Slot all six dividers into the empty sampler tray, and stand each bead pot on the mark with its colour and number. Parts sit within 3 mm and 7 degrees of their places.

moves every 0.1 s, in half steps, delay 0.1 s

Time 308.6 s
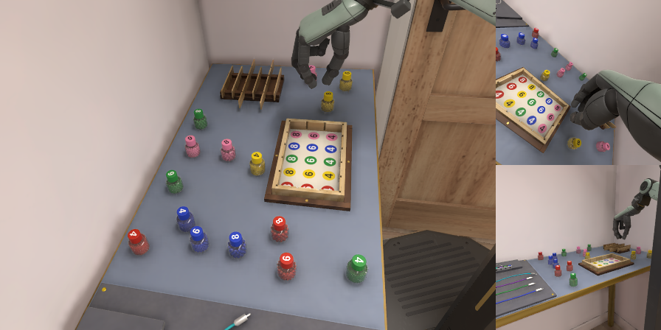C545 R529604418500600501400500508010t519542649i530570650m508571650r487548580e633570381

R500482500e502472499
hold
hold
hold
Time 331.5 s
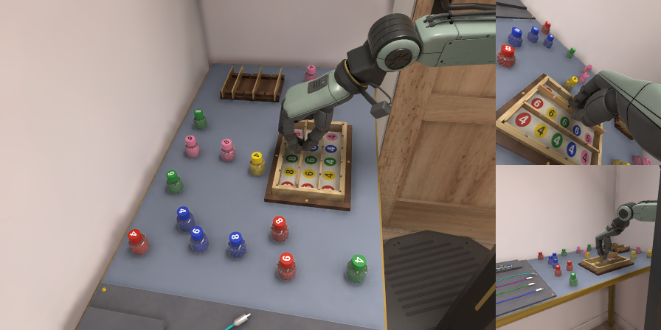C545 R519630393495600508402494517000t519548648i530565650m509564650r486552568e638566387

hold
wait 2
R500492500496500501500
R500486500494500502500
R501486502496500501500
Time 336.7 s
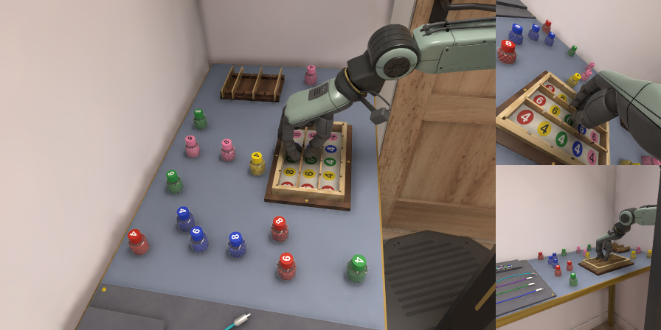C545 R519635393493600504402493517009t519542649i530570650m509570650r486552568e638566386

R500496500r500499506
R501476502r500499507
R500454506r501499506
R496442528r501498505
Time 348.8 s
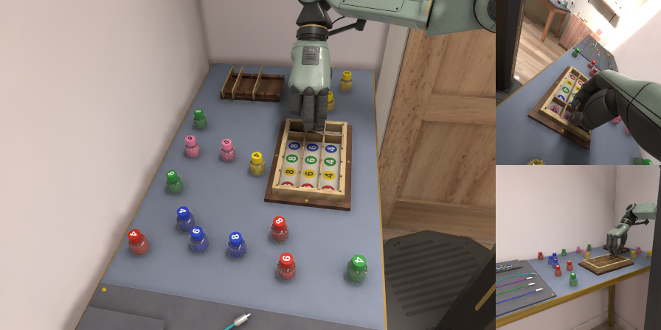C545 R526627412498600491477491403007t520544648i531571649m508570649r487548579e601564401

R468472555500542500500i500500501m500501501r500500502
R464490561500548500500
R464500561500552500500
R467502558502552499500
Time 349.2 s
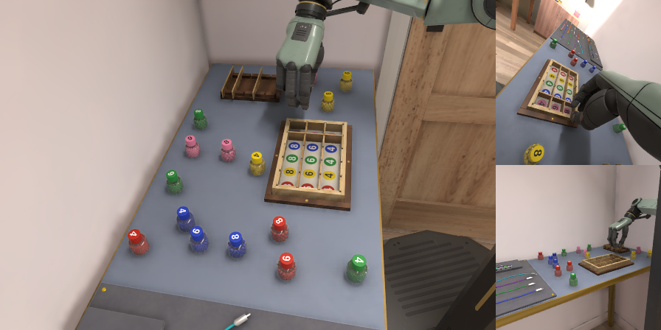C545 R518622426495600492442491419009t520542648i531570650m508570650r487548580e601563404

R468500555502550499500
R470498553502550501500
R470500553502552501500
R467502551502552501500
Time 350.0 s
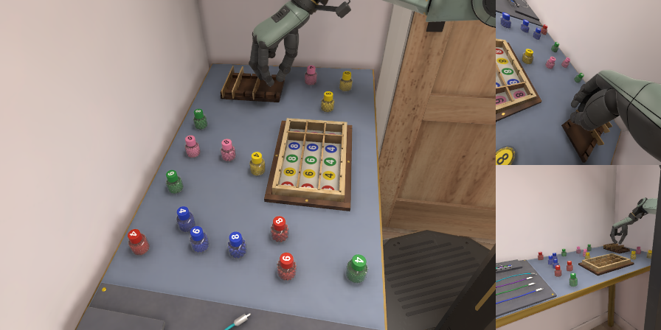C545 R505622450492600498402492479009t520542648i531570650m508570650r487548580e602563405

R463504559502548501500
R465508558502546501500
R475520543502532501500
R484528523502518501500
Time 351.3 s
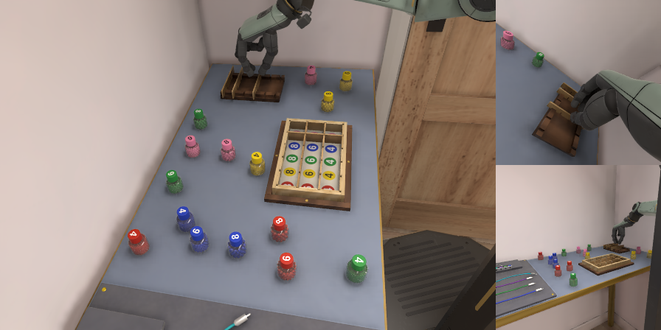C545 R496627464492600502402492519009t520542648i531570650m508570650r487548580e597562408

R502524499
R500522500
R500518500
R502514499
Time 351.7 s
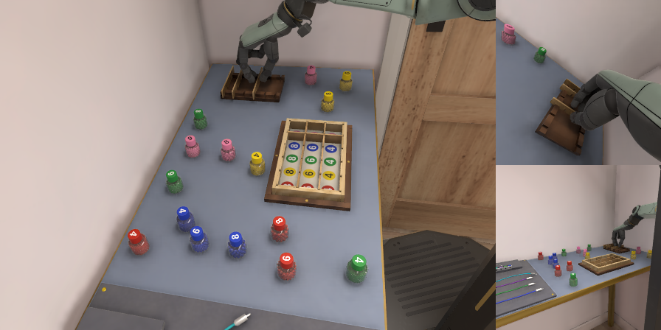C545 R496632464492600502402492519009t520542648i531570650m508570650r487548580e597561408

R502508499
hold
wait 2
Rt500503500i500496500m500496500
Rt500504500i500495500m500495500
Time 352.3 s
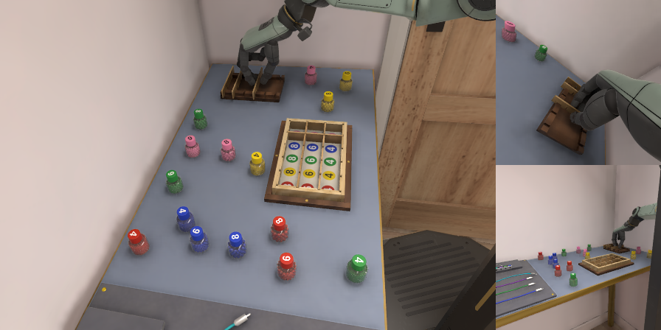C545 R497633464492600502402492520009t520542648i531570650m508570650r487548580e597561408

Ri500494500m500495500
Rt500504501i500494500m500494500
Rt500499500i500499499m500499499
Rt500507498i499497498m500497498r500500499
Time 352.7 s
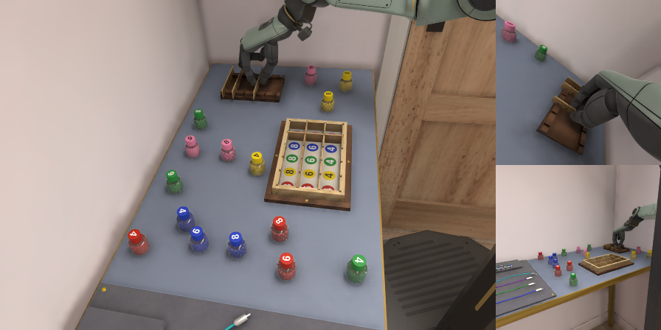C545 R496633464492600502402491520001t520545649i531564651m508564651r487548580e597561408

Rt501514494i498494497m500495496r500500496
Rt502519493i498492497m499492496
Rr500500496
Ri498491497m499492496r500500497
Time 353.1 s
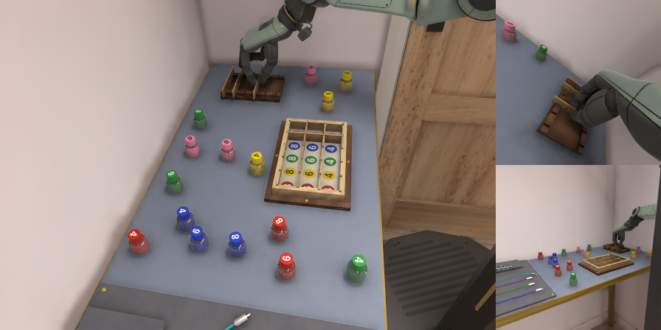C545 R497633464492600502402492520000t520547648i530565650m508564649r487548576e597561408

R500488500r500500497
R499466498r500500497
R505448488500496500500r500501497
R512440471500488500500
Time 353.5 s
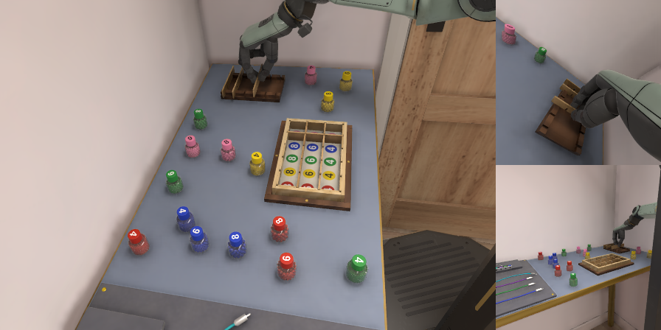C545 R497627463492600502402491518000t520547648i530564650m508564649r487549572e598562407

R521450450498474501500r500501497
R528472433498460501500
R533490428499452498500
R531498428499450498500r500501498
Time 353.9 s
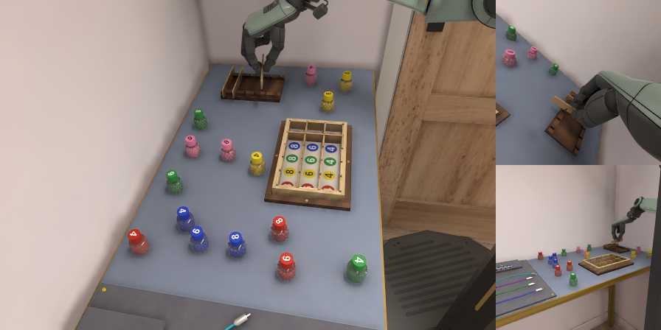C545 R503619450491600500401491491000t520547648i530564650m508564649r487550569e604564403

R528502431498450501500
R527502436498448501500
R527502436498448499500
R527502436498450499500
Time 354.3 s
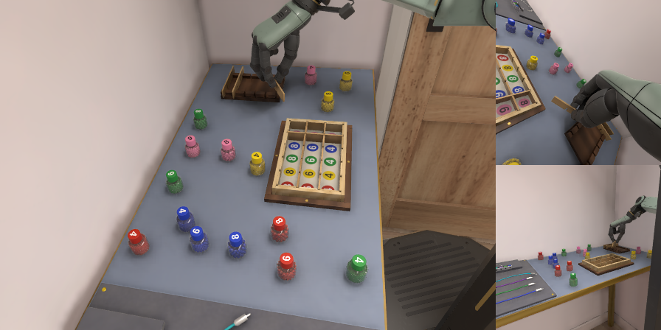C545 R508619437492600498409491459000t520547648i530564650m508564649r487551567e605565401

R528502438498450499500
R528500438498448499500
R527500436498448499500
R526502434498450499500
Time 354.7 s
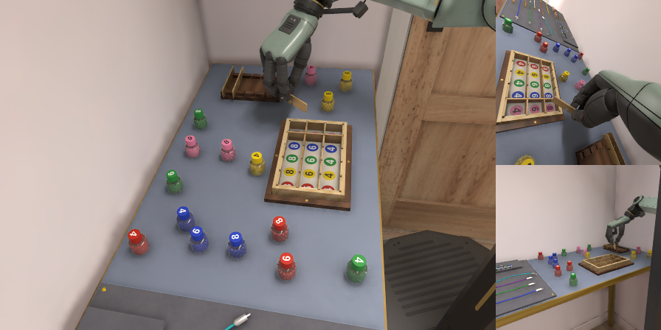C545 R514619423494600495432492428000t520547648i530564650m508564649r487551567e604564400

R528502431498450499500
R530502426498450499500
R530508426498452499500
R530518431499458498500
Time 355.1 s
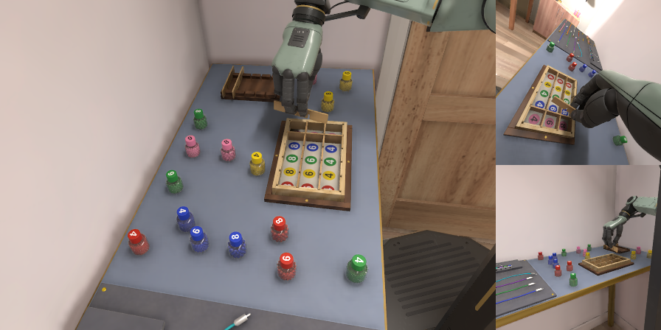C545 R521620407496600492463492407000t520547648i530564650m508564649r487551567e603565398

R524528447499472498500
R512536471498488499500
R503530491
R499514498
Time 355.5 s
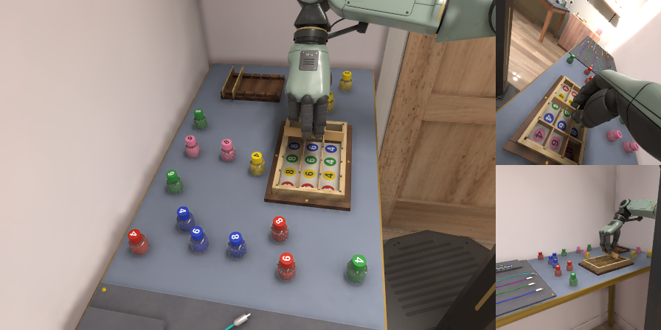C545 R525626397499600492480492402000t520547648i530564650m508564649r487551567e604565396

R500504500
hold
hold
hold
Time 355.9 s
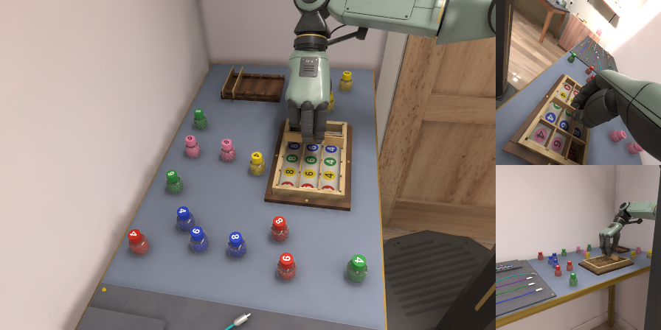C545 R525627397499600491480491402000t520547648i530564650m508564649r487551567e604565396

hold
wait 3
R500502500502498499500
R498504501i498491496m500493497r500501500
R498506499502500499500
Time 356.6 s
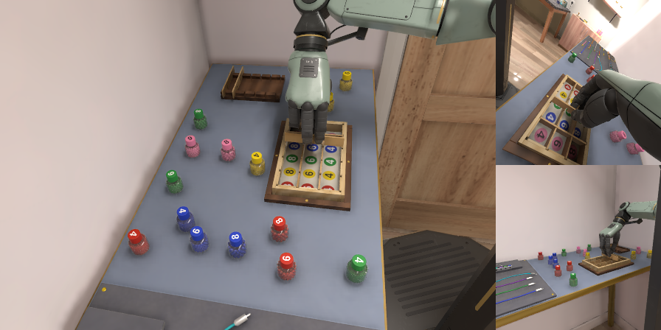C545 R525628397499600492480492402000t520547648i530564650m508564649r487551567e603565396

R500506500
R502506499
R502506499
R502504499
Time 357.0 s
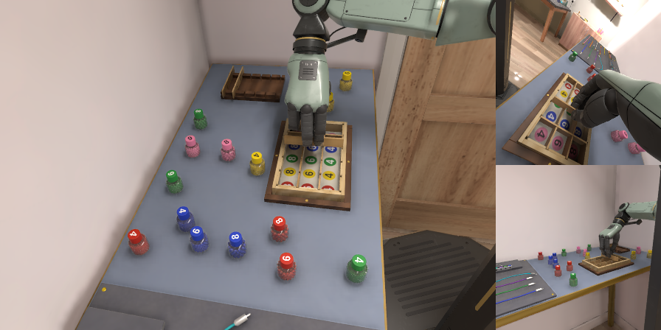C545 R525629397499600493480493402000t520547648i530564650m509564650r487552567e603565396

R502502499
R500504500
R498504501499500498500
R498502501499498496500
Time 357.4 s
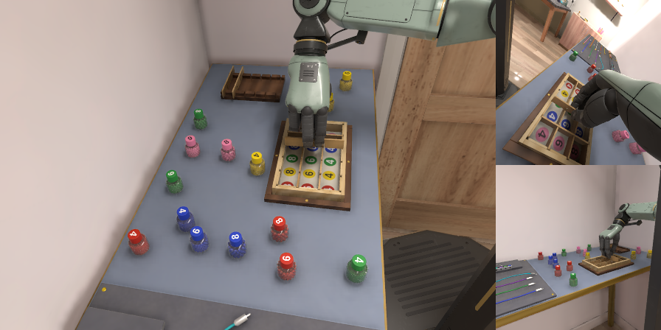C545 R525630397500600492480493402000t520547648i530564650m509564650r487552567e603565396

R498502501
hold
hold
hold
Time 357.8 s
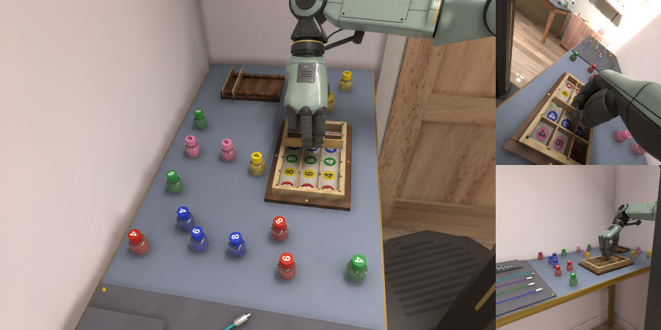C545 R524630397501600492481493402000t520547648i530564650m509564650r487552567e602565397

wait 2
R498500501
R496500501
R496500501501498502500
hold
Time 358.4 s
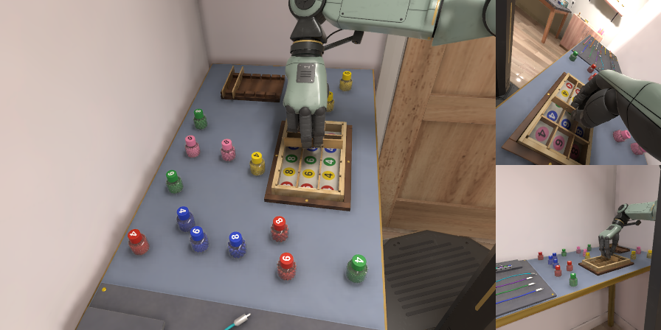C545 R524630397501600492481493402000t520547648i530564650m509564650r487552567e601564397

R500500500501502502500
R501500498501504504500
hold
R504500499501500502500
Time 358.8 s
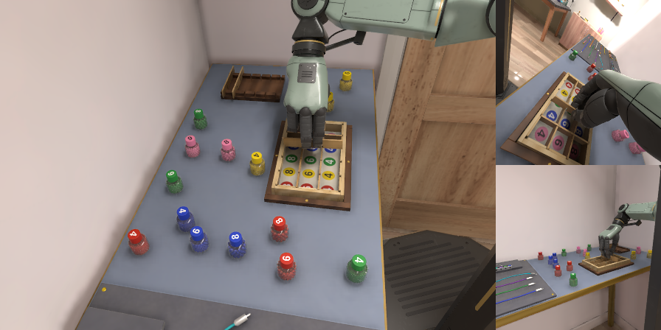C545 R524630397499600493480493402000t520547648i530564650m509564650r487552567e603565396

hold
hold
hold
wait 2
R501504502
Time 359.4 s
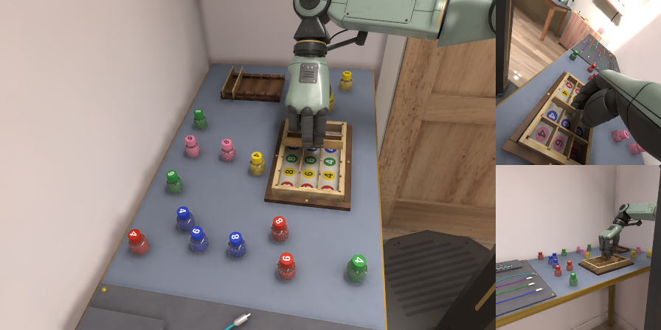C545 R524630397498600493480493402000t520547648i530564650m509564650r487552567e604565396

R501508502
R500510500
R500510500
R500506500
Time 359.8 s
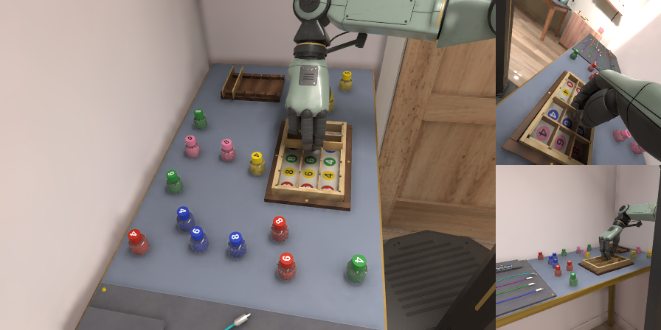C545 R524632397498600493480493402000t520547648i530564650m509564650r487552567e603565396

hold
hold
Rt501509497i500496498m499496498
Rt500501500i500499500m500499500
Rt500499500i500501500m500501500
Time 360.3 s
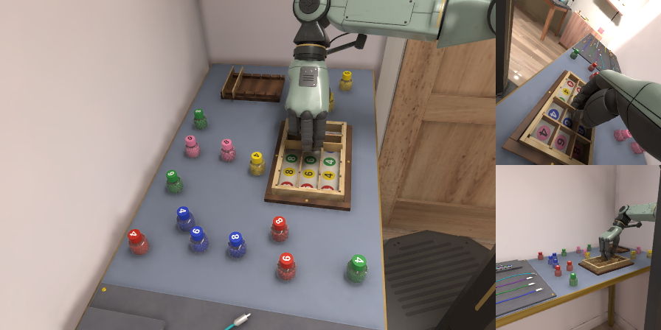C545 R524632397498600493480493402000t519546648i531565650m508565650r487552567e603565396

hold
Rt500499500i499501500m500501500
Ri500501500m500501500
Rt500496500i500505500m500505500
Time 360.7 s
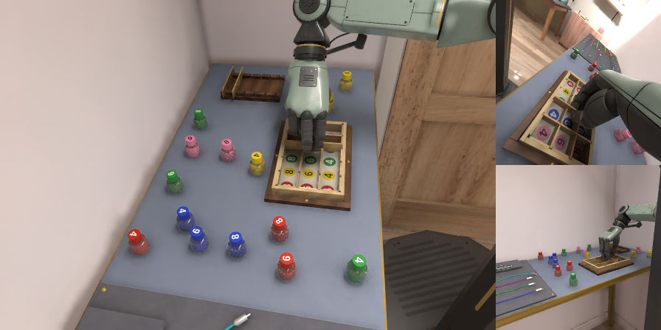C545 R524632397498600493480493402002t519545648i530566650m508566650r487552567e603565396

Ri500504500m500504500
Ri500504500m500504500r500499502
Rm500502500r500498506
R500496500r500497508
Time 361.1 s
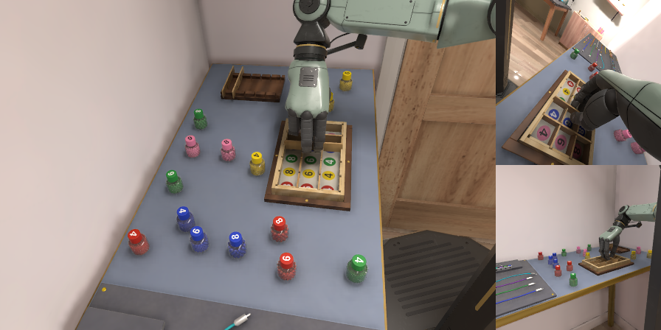C545 R524632397498600493480493402010t519541648i530570650m509571650r487551569e603565396

R500486500r500498508
R501480502r500499506
R502480506r500500504
R503488512498500501500i501501500
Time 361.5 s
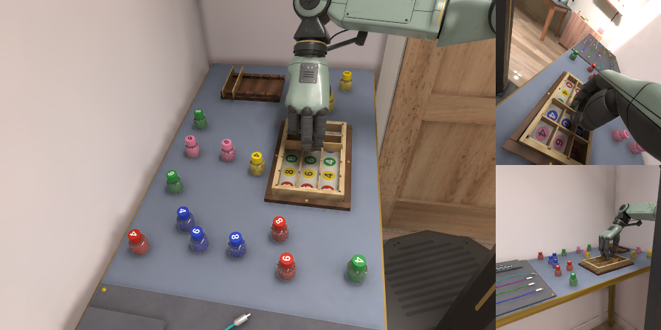C545 R525629398498600493480493402011t519541648i530571650m509571650r487548578e604565396

R506496519
R503504518
R501514510499500498500
R501520504
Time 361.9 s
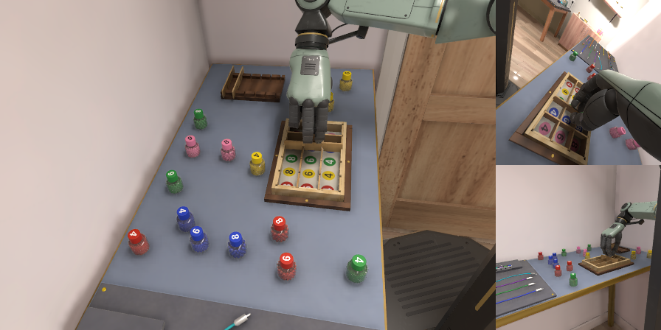C545 R525629401498600492480492402011t519541648i531572650m509571650r487548579e603565397

R502522501
R502518499500502500500
R500510500i499499500m500502501
R501508502500500500500
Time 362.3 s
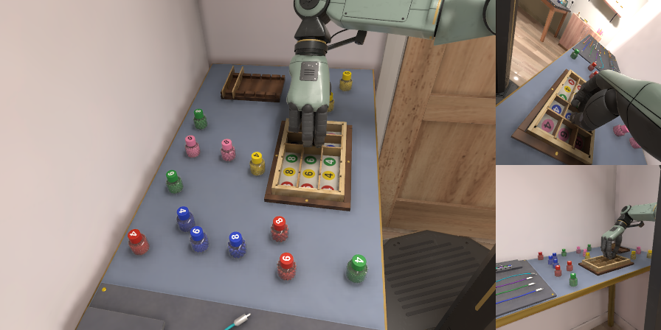C545 R525632401498600491480491403011t519541648i531572650m508570649r487548579e603564397

hold
Rm500503501
R498496501i500499500m500501501
R499474502t501504499i500497499m500499500r500500499
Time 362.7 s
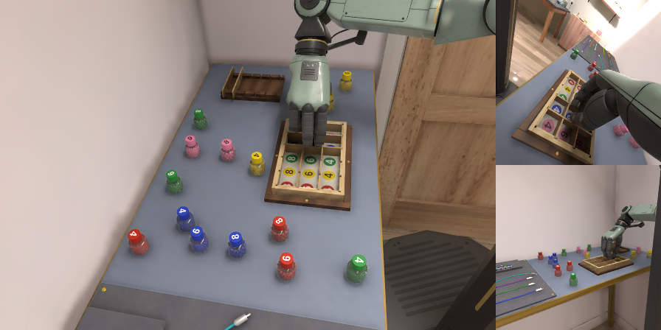C545 R526632401498600491480491402011t519541648i531573650m508571649r487548579e602565398

R488454516502508499500t501508498i500495499m500496499r500500496
R475450541500524500500t501508498m500496498
R460464562500538500500t499497502i500501501m500501501r500500502
R451484575500548500500t499494502
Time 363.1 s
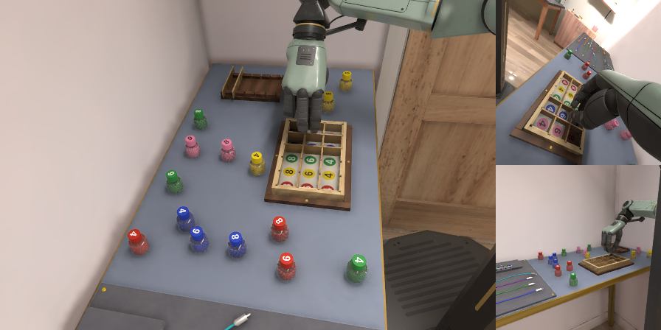C545 R521623407497600492468491406001t520548647i531568649m508568648r487548576e601564400

R450498577500552500500
R453500572500552500500m500501500
R454500570502552499500
R456500569502552501500
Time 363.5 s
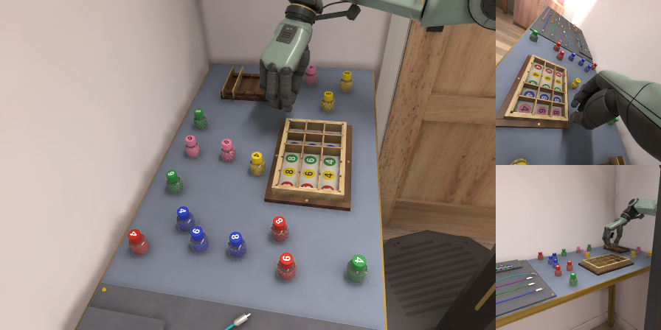C545 R509622426495600493430492429009t519542649i531570650m508570650r487548580e599563405

R457500567502554501500
R457500567502554501500
R455500567502552501500
R455500567502552501500
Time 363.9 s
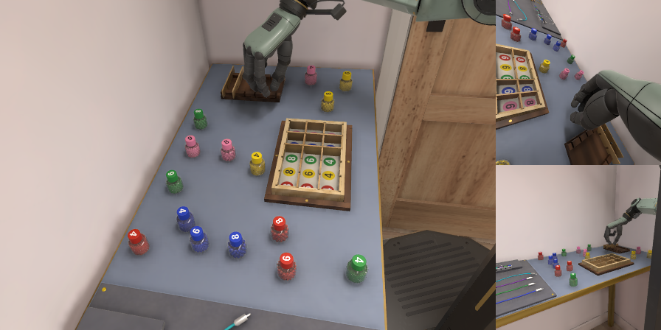C545 R501622440493600496410492458009t519542649i531570650m508571650r487548580e597562407

R453502568502554501500
R451500573502554501500
R451502573502550501500
R450504571502546501500
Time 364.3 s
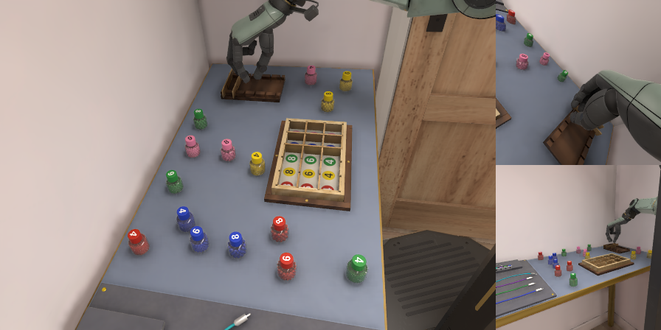C545 R490622456492600499400492497009t519542649i531570650m508571650r487548580e591559411

R461514557502534501500
R475526536502520501500
R488526516502510501500
R497512503
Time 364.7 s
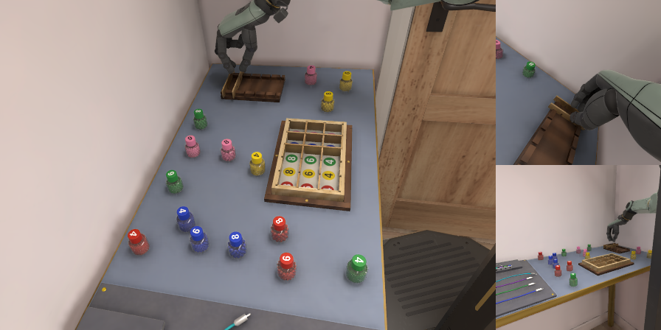C545 R483626467492600501402492519010t519542649i531571650m508571650r487548580e586556415

hold
hold
hold
hold
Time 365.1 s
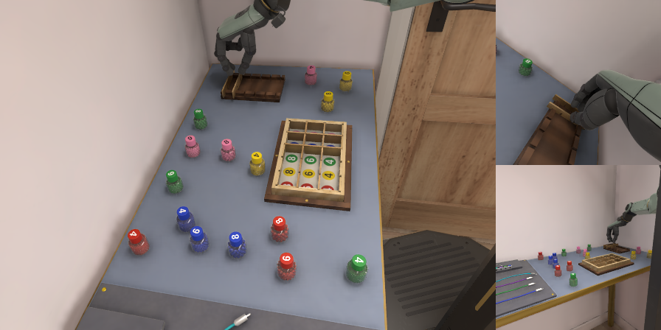C545 R483627467491600502402491520010t519542649i531571650m508571650r487548580e586556414

hold
R500500500
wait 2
R502510499
R504520499
R504522499
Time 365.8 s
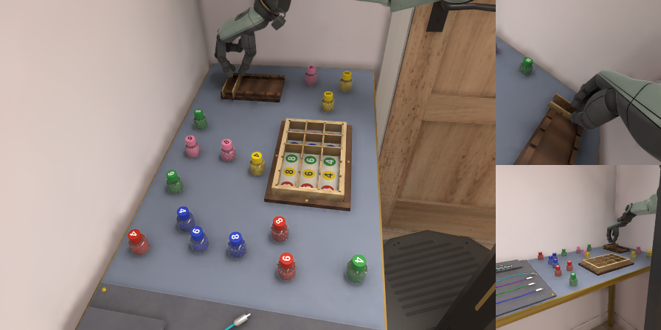C545 R483629467491600502402491520010t519542649i531571650m508571650r487548580e586556415

R502520501
R502518499
R502516499
hold
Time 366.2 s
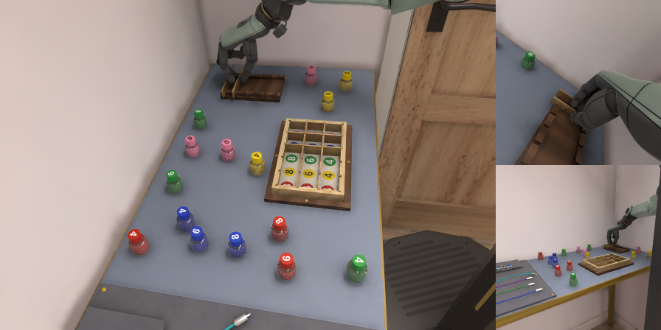C545 R483633467491600502402491520009t519542649i531571650m508570649r487548580e585556415

R500504500
Rm500501501
hold
Rt500502500i500497500m500500501
Rt500505500i500494500m500496501
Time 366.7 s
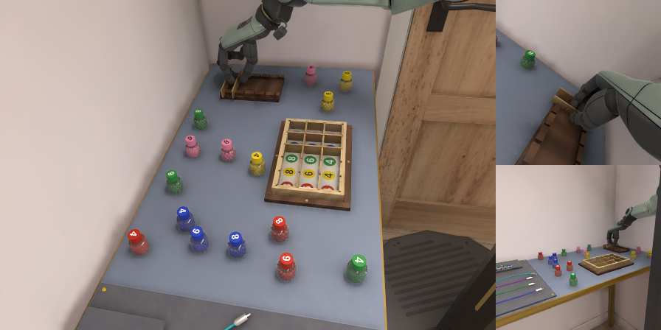C545 R483633467491600502402491520007t519543649i531569650m508569650r487548580e585556415

Rt500505500i500494500m500496500
Rt500505500i500494500m500495500
Ri500498499m500499500
Rt501507498i499495498m500497499r500500499
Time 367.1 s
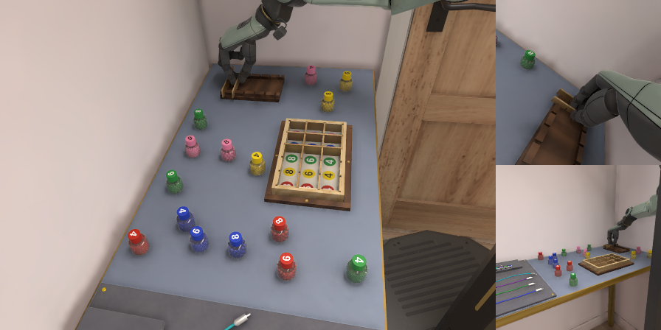C545 R483633467491600502402491520000t519546649i531565651m508565650r487548580e585556415

R502498499t501514495i498493497m499494497r500500496
R502480499t502519492i497489496m499491495
R503456495r500500496
R510440478500492500500t502518493i498489496m500490495r500500497
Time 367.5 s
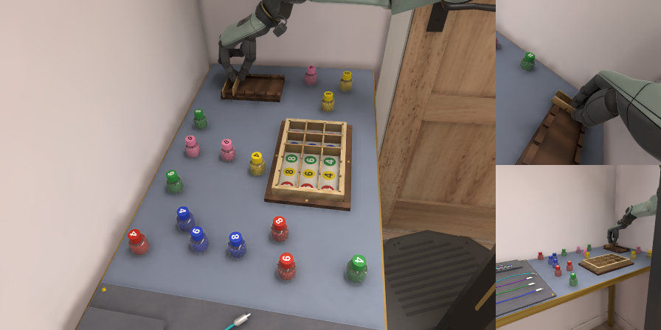C545 R483628467491600502402491520000t519548648i530564650m508565650r487549576e587557414

R521440456500482500500r500500497
R535462434499470498500m499491496r500500497
R542484417499456498500r500501497
R543496412498450501500
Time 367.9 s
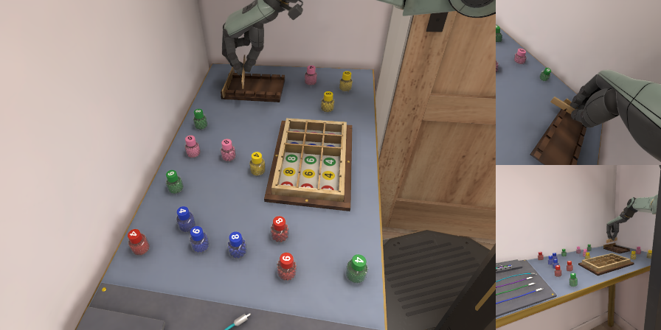C545 R491619453491600501400491497000t519548648i531564650m508565650r487549572e595561407

R541500413498448501500r500501497
R540502417498448499500
R539500420498448499500
R538500422498448499500r500501498
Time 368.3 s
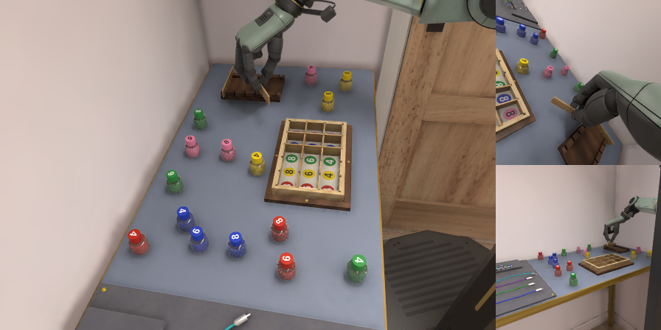C545 R501619432492600497411491455000t519547648i531564650m508565650r487550569e600563403

R538502422498446499500
R538500422498446499500
R538500422498448499500
R539500420498448499500
